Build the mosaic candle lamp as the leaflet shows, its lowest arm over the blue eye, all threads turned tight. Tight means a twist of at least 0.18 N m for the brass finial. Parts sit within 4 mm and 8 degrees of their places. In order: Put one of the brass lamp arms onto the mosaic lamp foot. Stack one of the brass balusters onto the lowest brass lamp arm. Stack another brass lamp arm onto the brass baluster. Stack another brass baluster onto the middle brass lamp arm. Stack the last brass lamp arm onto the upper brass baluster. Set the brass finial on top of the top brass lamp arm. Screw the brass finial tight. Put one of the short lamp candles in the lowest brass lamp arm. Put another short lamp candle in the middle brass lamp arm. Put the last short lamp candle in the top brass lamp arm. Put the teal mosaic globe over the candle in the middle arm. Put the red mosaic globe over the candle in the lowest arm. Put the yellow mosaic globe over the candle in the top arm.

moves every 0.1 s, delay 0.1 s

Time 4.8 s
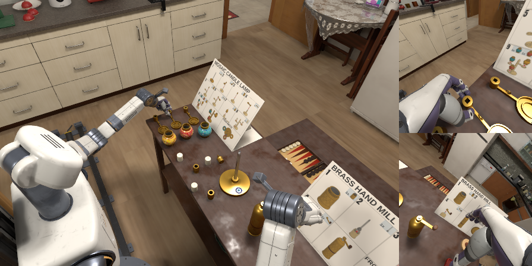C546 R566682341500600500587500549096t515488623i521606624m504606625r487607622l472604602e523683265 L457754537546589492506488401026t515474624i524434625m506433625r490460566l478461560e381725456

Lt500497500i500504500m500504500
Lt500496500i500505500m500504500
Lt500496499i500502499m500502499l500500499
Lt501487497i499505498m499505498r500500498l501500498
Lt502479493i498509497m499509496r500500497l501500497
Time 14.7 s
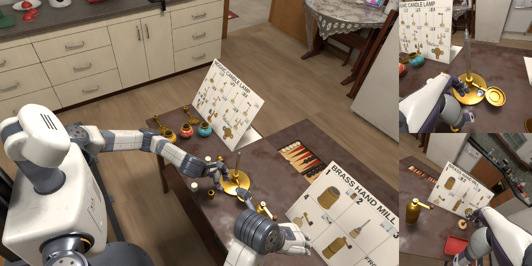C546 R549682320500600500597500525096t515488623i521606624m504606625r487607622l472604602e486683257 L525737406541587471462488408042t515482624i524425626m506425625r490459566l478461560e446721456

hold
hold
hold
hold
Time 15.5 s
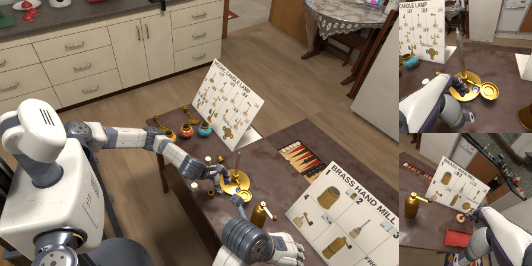C546 R547682317500600500598500521096t515488623i521606624m504606625r487607622l472604602e484683257 L525737404540587470458488410042t515482624i524425626m506425625r490459566l478461560e447721457

hold
L493495506501505500500m500499500
L485489512502510500500
L477484519503515499500i500499500
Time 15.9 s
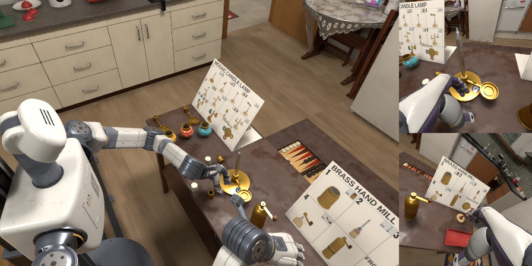C546 R547682316500600500598500521096t515488623i521606624m504606625r487607622l472604602e484683257 L524737404539587469457488411042t515482624i524425626m506425625r490459566l478461560e446721458

L473483520504519499500
L472486520504521499500
L474491516504521499500
L480500510503520498500e468488530
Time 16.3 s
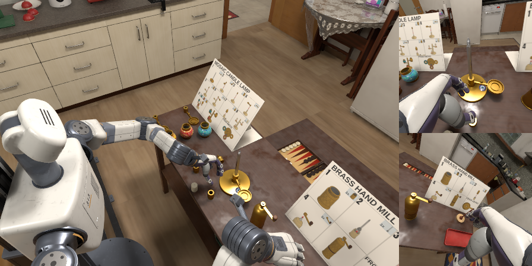C546 R547682317500600500598500521096t515488623i521606624m504606625r487607622l472604602e484683257 L514730412533588465437493423042t515482624i524424626m506424625r490459566l478461560e436717471

L486509504503520498500
L492518499503518498500
L497524495502515498500
L501526492501510499500
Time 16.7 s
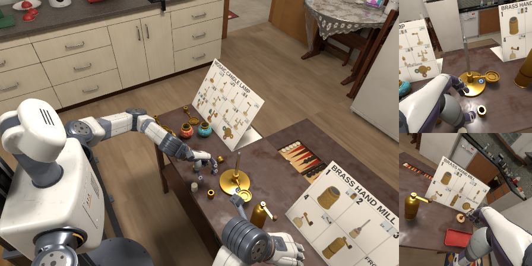C546 R547682317500600500598500521096t515488623i521606624m504606625r487607622l472604602e483683257 L507734414525589462417499445043t515482624i524424626m506424625r490459566l478461560e423715481

L503525491501506499500
L503516493
hold
hold
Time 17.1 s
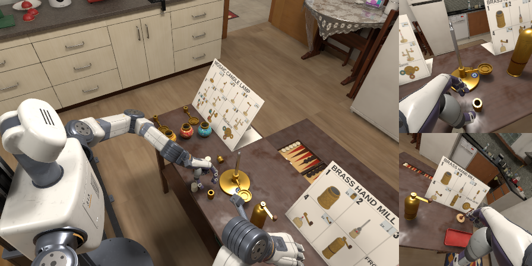C546 R547682317500600500598500521096t515488623i521606624m504606625r487607622l472604602e484683257 L508742411523589461413501451043t515482624i524424626m506424625r490459566l478461560e422718480

L500500500
hold
L501505498
L503512494
L505518491500500501500
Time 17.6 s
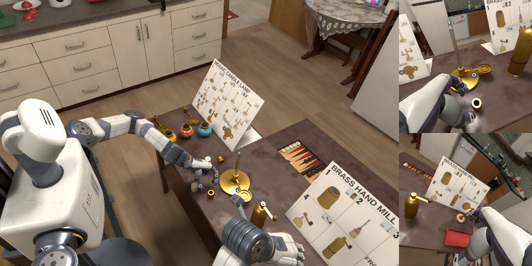C546 R547682317500600500598500521096t515488623i521606624m504606625r487607622l472604602e484683257 L509744410523589461413500451043t515482624i524424626m506424625r490459566l478461560e423719479

L506520491
L505519492t500495500i500505500m500505500
L504518493
L503513494t500495500i500505500m500505500
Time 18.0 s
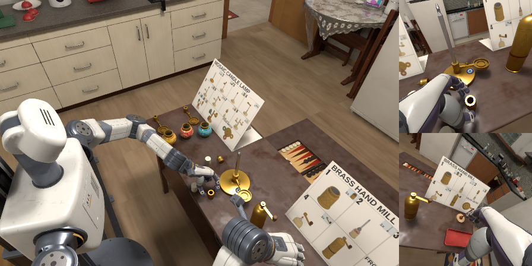C546 R547682317500600500598500521096t515488623i521606624m504606625r487607622l472604602e484683257 L511752407522589461413500451036t515478624i524428626m506428625r490459566l478461560e424723476

L502507497t500496500i500505500m500505500
Lt500496500i500505500m500505500e501498501
Lt500496500i500506500m500505500
Lt500495500i500506500m500505500
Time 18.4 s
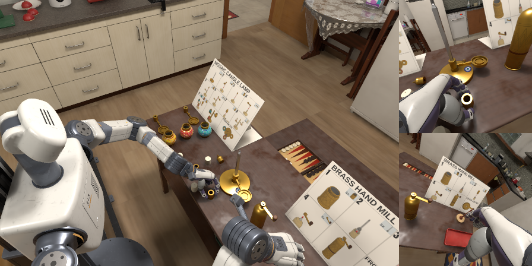C546 R547682317500600500598500521096t515488623i521606624m504606625r487607622l472604602e484683257 L511754406522589461413500451027t515475625i524433626m506433625r490459566l478461560e424724475

Lt500499500i500501500m500501500
Lt500490497i499504498m500504498r500500499l501500499
Lt501481494i499508497m499507496r500500497l501500497
Lt502476492i499511496m499511495
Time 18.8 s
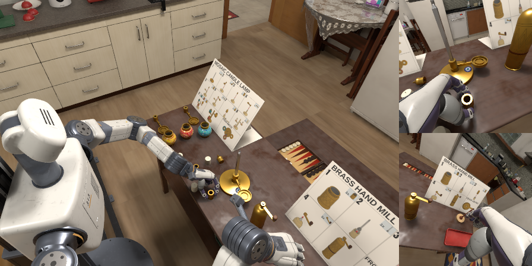C546 R547682317500600500598500521096t515488623i521606624m504606625r487607622l472604602e484683257 L511754406522589461413500451023t515473624i524435625m506434625r490459565l479461559e424723475

L500498500r500500497l501500497
L499490499i498512497r500500497l501500497
L499479499t502485496i498508498m500508497
L498465499r500500497l500500498
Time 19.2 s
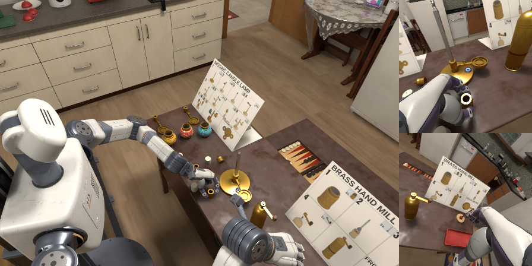C546 R547682317500600500598500521096t515488623i521606624m504606625r487607622l472604602e484683257 L511750406522589461413500451022t515472624i524435625m506434625r491460561l480461555e425722475

L497456498t502484495m500509497l500500498
L497448498t502481494i499510497m500510497r499499497l500500498e518481504
L498445498t502479493i499511496m500511496l500499498e521478503
L500443500t503478493e522476501
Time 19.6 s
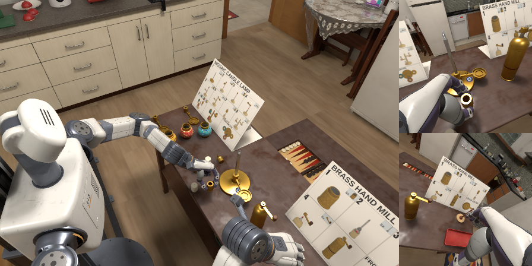C546 R547682317500600500598500521096t515488623i521606624m504606625r487607622l472604602e484683257 L510731405522589461413500451022t515472624i524435625m506434625r490459558l479461553e431716476

L501443501r500499499l500499499e522475499
L504443503i498511497r500499499l500499499e523474498
L507444505e522473498
L512446508e521472497
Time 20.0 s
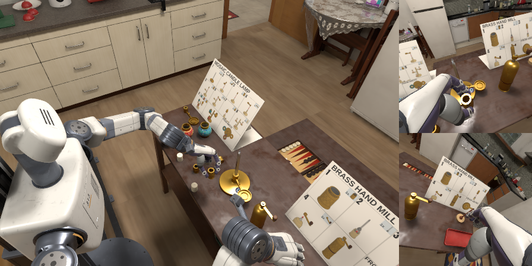C546 R547682317500600500598500521096t515488623i521606624m504606625r487607622l472604602e484683257 L511711406522589461413500451022t515472624i524435625m506435625r490458557l478459552e438708476

L517448512r500499499l500499499e519471497
L523453517e516474497
L529459520e515475495
L534471522e511481496
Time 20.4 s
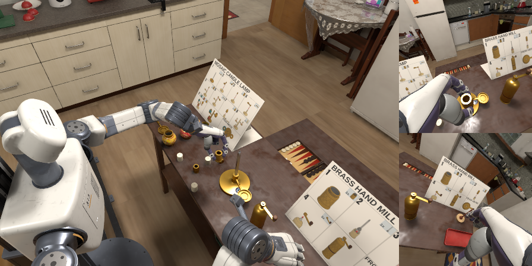C546 R547682317500600500598500521096t515488623i521606624m504606625r487607622l472604602e484683257 L520690412522589461413500451022t515472624i523435625m506435625r490457556l478458551e447695474

L536483523e508485497
L537499523
L536510522500499500500
L527517516
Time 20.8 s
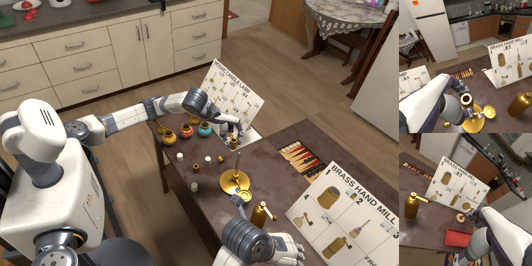C546 R547682317500600500598500521096t515488623i521606624m504606625r487607622l472604602e484683257 L534687421521589460413499451022t515472624i523435625m506435625r490457556l478458551e450691473

L516519510
L507513504
L502506502
hold
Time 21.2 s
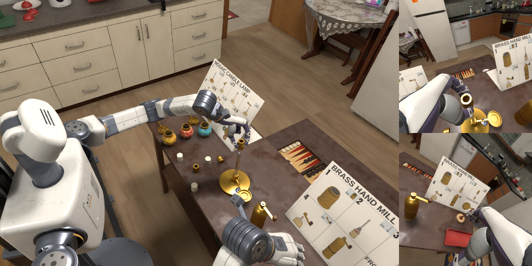C546 R547682317500600500598500521096t515488623i521606624m504606625r487607622l472604602e484683257 L539692423521589461413499451022t515472624i523435625m506435625r490457556l478458551e450694472

hold
hold
L499505499502500500500
L499511498504501499500
L499517498
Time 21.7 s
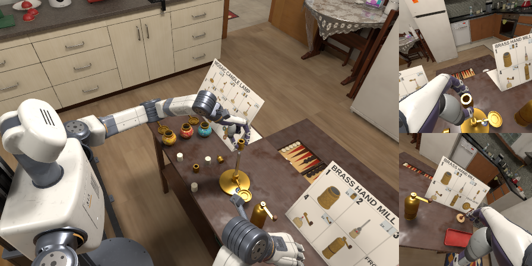C546 R547682317500600500598500521096t515488623i521606624m504606625r487607622l472604602e484683257 L539694423522590462413500451022t515472624i523435625m506435625r490457556l478458551e449695472

L500518499501500500500
L500519500
L500520500
L500526500
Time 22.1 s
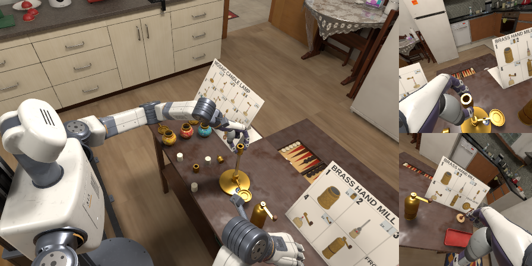C546 R547682317500600500598500521096t515488623i521606624m504606625r487607622l472604602e484683257 L539701423522591464413501451022t515472624i523435625m506435625r490457556l478458551e447699473

L500531500
L499537499
L500539500
L500539500e489515502
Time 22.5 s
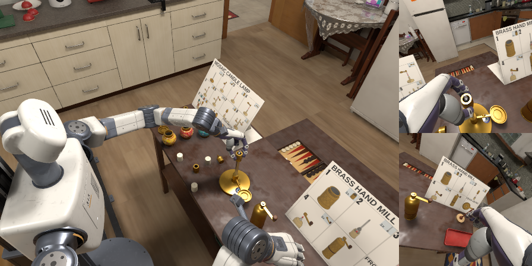C546 R547682317500600500598500521096t515488623i521606624m504606625r487607622l472604602e484683257 L538714423522591464413501451022t515472624i523435625m506435625r490457556l478458551e443706473

L500538500
L500537500
L500535500
L500526500
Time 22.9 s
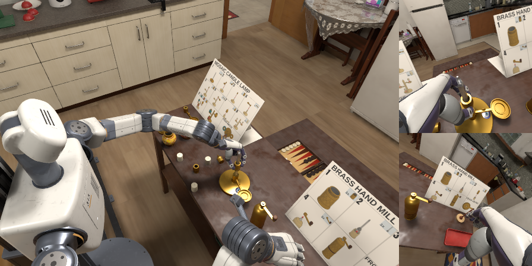C546 R547682317500600500598500521096t515488623i521606624m504606625r487607622l472604602e484683257 L539729423522591464413501451022t515472624i523435625m506435625r490457556l478458551e440711473

L499519499
L499510500
hold
L500500500
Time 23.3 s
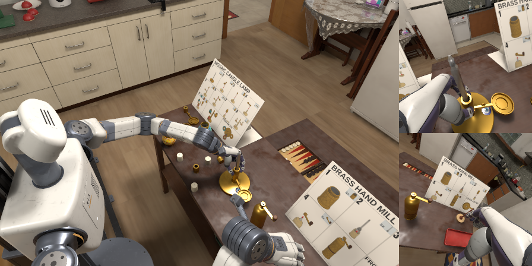C546 R547682317500600500598500521096t515488623i521606624m504606625r487607622l472604602e484683257 L539736423522591464413501451022t515472624i523435625m506435625r490457556l478458551e438714473

hold
hold
Lt501489497i499506498m500506498
Lt500499500i500500501m500501500
Lt500502500i500498500m500498500
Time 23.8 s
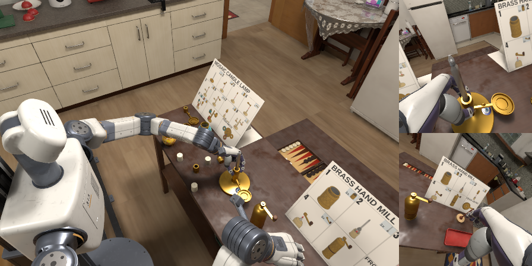C546 R547682317500600500598500521096t515488623i521606624m504606625r487607622l472604602e484683257 L538736423522591464413501451023t515473624i523435625m506434625r490457556l478458551e438714473

Lt500504500i500496500m500496500
L500501500t500509500i500490500m500490500r500501502l500501501
Li500491500r500502506l501502505
Lt500505500m500495500r500501505l500501504
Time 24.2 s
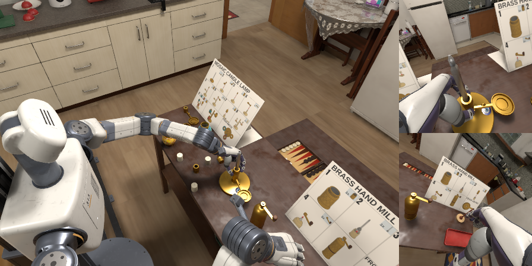C546 R547682317500600500598500521096t515488623i521606624m504606625r487607622l472604602e484683257 L538736423522591464413501451037t515479624i524428626m507427625r490458557l478459551e438714473

Lr500501503l501502504
Lr500500502l501501504
Lr500500502l501501504
Lr500500502
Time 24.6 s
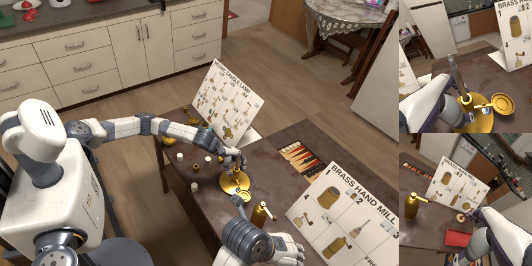C546 R547682317500600500598500521096t515488623i521606624m504606625r487607622l472604602e484683257 L538736423522591464413501451043t515482624i524424626m507424625r490459561l479461556e438714473

Lr500500502
L498496504r500500502l500500501
L494490510r500500502
L491485516t500497500i500502500m500502500
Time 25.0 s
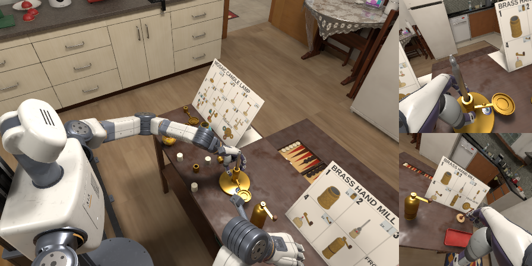C546 R547682316500600500598500521096t515488623i521606624m504606625r487607622l472604602e484683257 L538735424522591464413501451043t515482624i524424626m507424625r490459564l479461559e438714473

L489484520500499500500t500491499i500505499m500504499r500500499l500500499
L486483525500495500500t500496500i500502500m500502500r500500501l501500500
L481481532500490501500t500491499i500505499m500505499r500500499l500499498e482487519
L476480538499486501500t500504500i500499500m500499500r500500501l500500501
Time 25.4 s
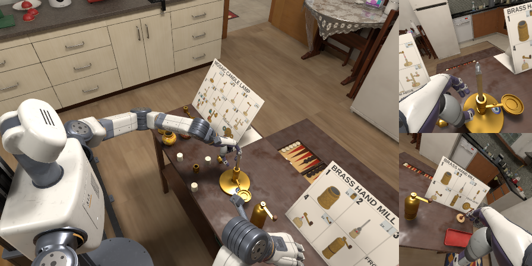C546 R547682317500600500598500521096t515488623i521606624m504606625r487607622l472604602e484683257 L532727434524591465416501445033t515476624i524428625m506428625r490459565l479461559e432709480

L472480543498483501500
L468483546498481501500t500506501m500497501
L467486547499480501500
L466488547499480501500
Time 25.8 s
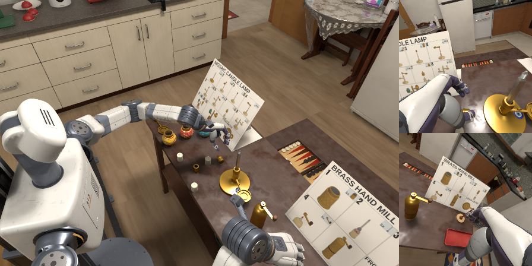C546 R547682317500600500598500521096t515488623i521606624m504606625r487607622l472604602e484683257 L522721449531590469430499429038t515480624i524427625m507426625r490459566l479461560e423706486

L466491547498480501500e465483518
L466492547498480501500
L465494547498480501500
L464495546498480501500
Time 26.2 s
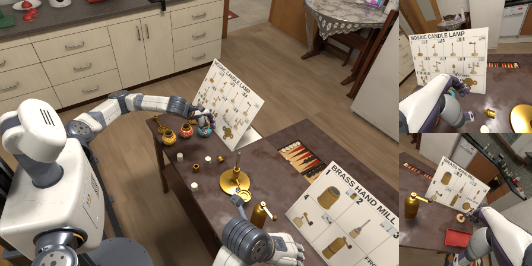C546 R547682317500600500598500521096t515488623i521606624m504606625r487607622l472604602e484683257 L507717471538590477456496411039t515480625i524427625m507426625r490459566l479461560e406698495

L464497546498480501500
L464498546498480501500
L465499546498481501500
L466501547499481500500
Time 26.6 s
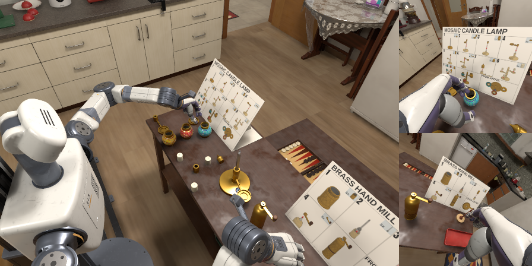C546 R547682317500600500598500521096t515488623i521606624m504606625r487607622l472604602e484683257 L493716490542589486481493402039t515480625i524427625m507426625r490459566l479461560e391689498

L467504548499480500500
L468507549498479500500
L470511550498480500500
L474515550498480500500
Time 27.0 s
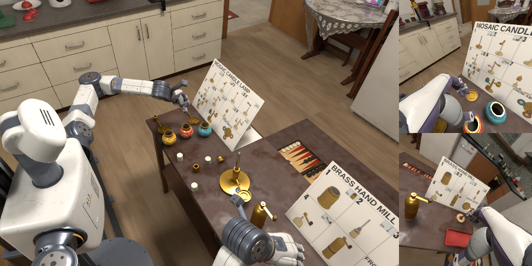C546 R547682317500600500598500521096t515488623i521606624m504606625r487607622l472604602e484683257 L481719510546589496508491401039t515480625i524427625m507426625r490459566l479461560e379677499

L477519550499480500500
L481523548499481499500
L485528548499482499500
L490532544499484499500
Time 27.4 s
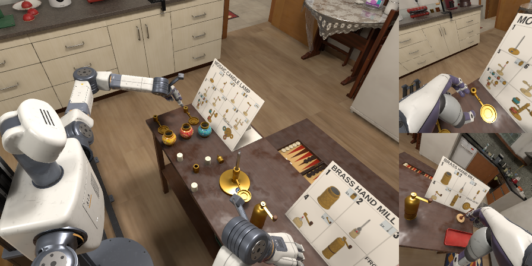C546 R547682316500600500598500521096t515488623i521606624m504606625r487607622l472604602e484683257 L473727530546588506534488407039t515480625i524427625m507426625r490459566l479461560e377675499

L496534537499487500500
L502534528500490500500
L507530517500494500500
L508520508
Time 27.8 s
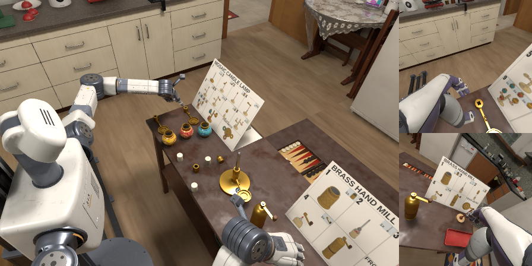C546 R547682317500600500598500521096t515488623i521606624m504606625r487607622l472604602e484683257 L473740542545588511547487413039t515480625i524427625m507426625r490459566l479461560e382684499

L505509502
hold
hold
hold
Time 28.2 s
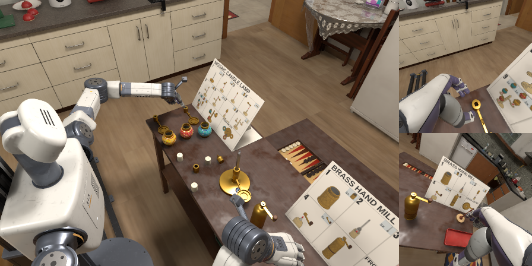C546 R547682317500600500598500521096t515488623i521606624m504606625r487607622l472604602e484683257 L475743542545588512547487413039t515480625i524427625m507426625r490459566l479461560e384687499

L503508502e505503500
L507515503501499500500e509509499
L510520503
L510520503t500493500i500504501m500505500
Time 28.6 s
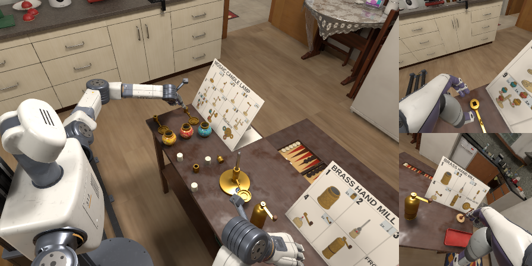C546 R547682317500600500598500521096t515488623i521606624m504606625r487607622l472604602e484683257 L477747543545588513548488413039t515480625i524427625m507426625r490459566l479461560e387690498

L508518503
L507515502t500494500i500505500m500506500
L505509501t500495500i500507500m500506500
Lt500495500i500507500m500506500
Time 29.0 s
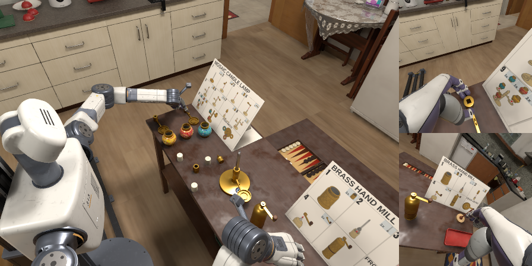C546 R547682317500600500598500521096t515488623i521606624m504606625r487607622l472604602e484683257 L480753544545588513548488413025t515473625i524433626m506433626r490459566l479461560e390695497

Lt500495500i500506500m500506500
Lt500500499i500507500m500501500
Lt500494499i500504499m500503499
Lt501485495i499507497m499507496r500500498l500499498
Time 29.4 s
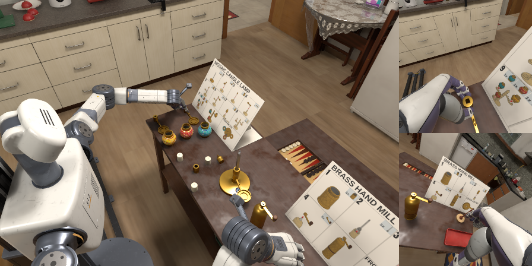C546 R547682317500600500598500521096t515488623i521606624m504606625r487607622l472604602e484683257 L480753544545588513548488413021t515473625i524438626m507436626r490459566l479461560e390695497

Lt502476492i498509496m499510495r500500497l501500497
Lt502481494i498507497m500508497l501499497
Lt502483495i499508497r500500497l501499497
L500494499500501500500r500500497
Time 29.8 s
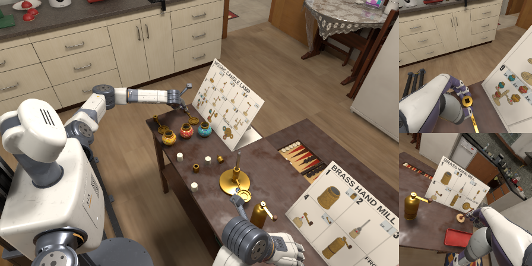C546 R547682317500600500598500521096t515488623i521606624m504606625r487607622l472604602e484683257 L480754544545588513548488413018t515470624i524438625m506436625r490459562l479460556e390695497

L501484498500502500500l500500498
L504473493500506500500i498508498r500500497l500500498
L507466487500511500500
L510460479500515500500t503481494i498509498m499510496r500499497l500499498
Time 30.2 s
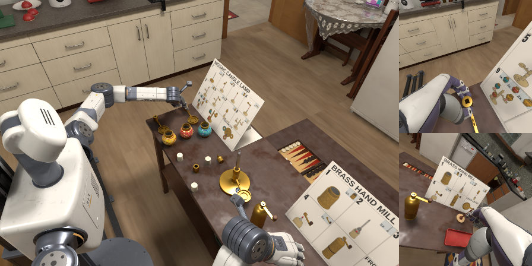C546 R547682317500600500598500521096t515488623i521606624m504606625r487607622l472604602e484683257 L481745541546588510541489409019t514471624i524438625m507436625r490459559l479460554e388691498

L514458472499518500500t504478493i498510497m499511496l500499498
L518458466499521500500t504476491i498511496m499512495
L520461462500521500500r499499499l500499498
L522465459500521499500r499499499
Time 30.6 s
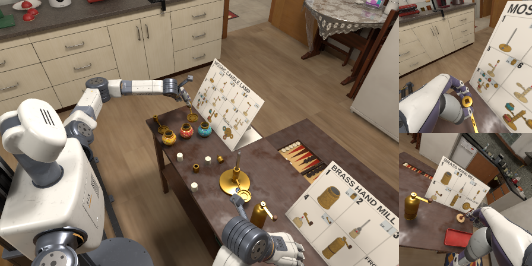C546 R547682317500600500598500521096t515488623i521606624m504606625r487607622l472604602e484683257 L488729528546589497516489402018t514470624i524439625m506436625r490458557l478459552e386686499

L523467456499520499500
L525470454499520500500
L526472452499520500500
L527475451500519500500
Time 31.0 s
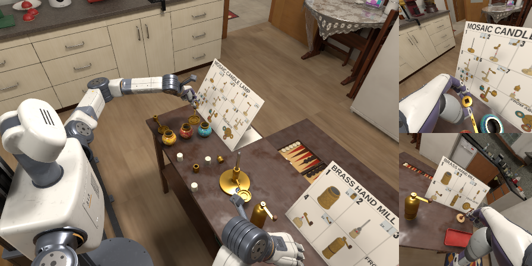C546 R547682317500600500598500521096t515488623i521606624m504606625r487607622l472604602e484683257 L496719512544589486492489401018t514470624i524439625m506436625r490458556l478458551e389687499

L526477451500518500500e528509497
L527480450499518500500e530509496
L527481451499518500500t505476492r500499499
L527482450499519500500
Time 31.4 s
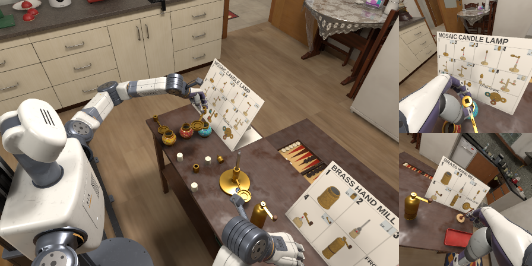C546 R547682317500600500598500521096t515488623i521606624m504606625r487607622l472604602e484683257 L507709490539589474465488407018t514470624i524439625m506436625r490458556l478458551e403692497

L527481449500519500500
L527482449500520500500
L527482449499520500500
L527483449499520500500
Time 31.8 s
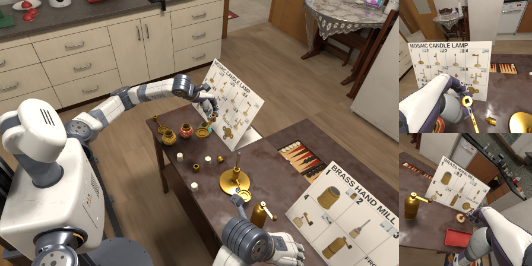C546 R547682317500600500598500521096t515488623i521606624m504606625r487607622l472604602e484683257 L517702469530589465441488420018t515470624i524438625m506436625r490457556l478458550e418695492

L527483449499520500500e537498485
L526484448500521499500
L526484449500521499500
L525485450499521500500
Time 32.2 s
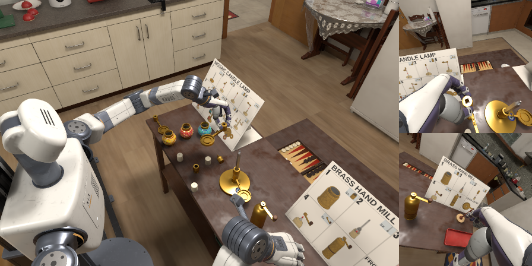C546 R547682317500600500598500521096t515488623i521606624m504606625r487607622l472604602e484683257 L527696449520589458421489440018t515470624i524438625m506436625r490457556l478458550e434694485

L525486452499521500500
L524487453500520500500
L521489457500518500500
L516495466500514500500
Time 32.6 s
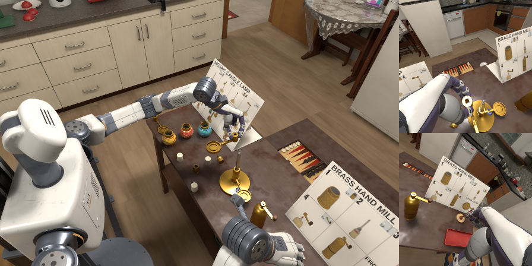C546 R547682317500600500598500521096t515488623i521606624m504606625r487607622l472604602e484683257 L535692432508589454409488461018t515470624i524438625m506436625r490457556l478458550e445692477

L511503477499510500500
L506507489499505500500
hold
hold
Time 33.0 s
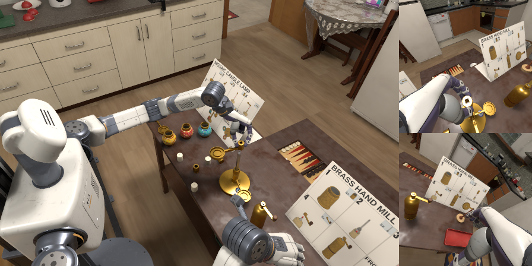C546 R547682317500600500598500521096t515488623i521606624m504606625r487607622l472604602e484683257 L539693423502588453405488472018t515470624i524438625m506436625r490457556l478458550e451692471

L499499500
hold
hold
L500503500502500502500
